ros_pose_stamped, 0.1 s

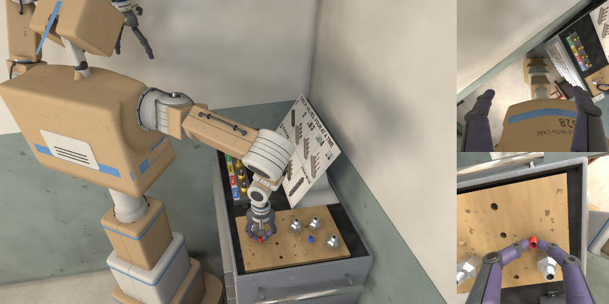R 61 -512 40, 0 0 -100, -34 94 0, 11, tips 0 -14 146, 0 14 146. L 295 60 535, 0 0 -100, 0 -100 0, 126, tips 0 75 146, 0 -74 147. Base. Camera -552 -729 941, 69 36 -63, 42 -91 -6
right_pose: {position: {x: 0.0612, y: -0.5118, z: 0.0400}, orientation: {x: -0.171, y: 0.985, z: 0.001, w: 0.001}}
right_gripper: {position: 0.0108}
right_thumb: {thumb_x: 0.0000, thumb_y: -0.0137, thumb_z: 0.1459}
right_index: {index_x: 0.0000, index_y: 0.0136, index_z: 0.1462}
left_pose: {position: {x: 0.2954, y: 0.0601, z: 0.5346}, orientation: {x: -1.000, y: 0.000, z: 0.001, w: 0.001}}
left_gripper: {position: 0.1261}
left_thumb: {thumb_x: 0.0000, thumb_y: 0.0746, thumb_z: 0.1460}
left_index: {index_x: 0.0000, index_y: -0.0741, index_z: 0.1465}
base: {forward: 0.0000, left: 0.0000, turn_left: 0.000}

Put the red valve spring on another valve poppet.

right_pose: {position: {x: 0.0613, y: -0.5117, z: 0.0400}, orientation: {x: -0.171, y: 0.985, z: 0.001, w: 0.001}}
right_gripper: {position: 0.0000}
right_thumb: {thumb_x: 0.0000, thumb_y: -0.0053, thumb_z: 0.1425}
right_index: {index_x: 0.0000, index_y: 0.0015, index_z: 0.1409}
left_pose: {position: {x: 0.2954, y: 0.0602, z: 0.5346}, orientation: {x: -1.000, y: 0.000, z: 0.000, w: 0.000}}
